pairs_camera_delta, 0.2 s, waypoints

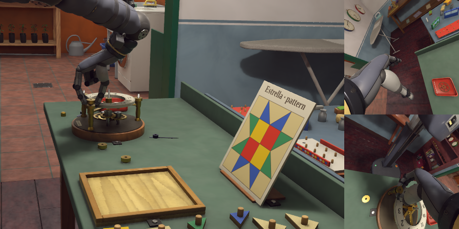R -209 -40 1257, -7 95 29, -99 -10 11, 17, tips 14 30 124, 24 62 125, 6 61 125, -10 43 56, -22 42 51. L -181 -344 1589, -5 96 28, -83 12 -55, 96, tips 15 12 123, 21 -106 124, 4 -106 125, -13 -107 122, -28 -104 102. Base. Camera 1230, 5 -96 -28

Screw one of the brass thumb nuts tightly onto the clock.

R: position x=-16 y=+4 z=-15 rotation rx=-0.1 ry=+0.0 rz=+0.0 grip=+15 thumb thumb_x=+1 thumb_y=-7 thumb_z=+0 index index_x=+0 index_y=+8 index_z=+0 middle middle_x=+0 middle_y=+10 middle_z=+0 ring ring_x=+0 ring_y=-2 ring_z=+2 little little_x=+0 little_y=+0 little_z=+2 | L: position x=+0 y=+0 z=+0 | base forward=+0 left=+0 turn_left=+0.0
